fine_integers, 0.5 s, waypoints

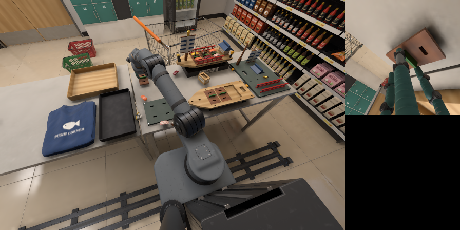R 855 141 44, 53 -2 -85, -85 3 -53, 58. Base. Camera 6 148 727, 50 -16 -85, -30 -95 0
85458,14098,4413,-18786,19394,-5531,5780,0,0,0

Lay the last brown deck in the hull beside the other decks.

85501,14106,5580,-18786,19389,-5530,1847,-3,7,1
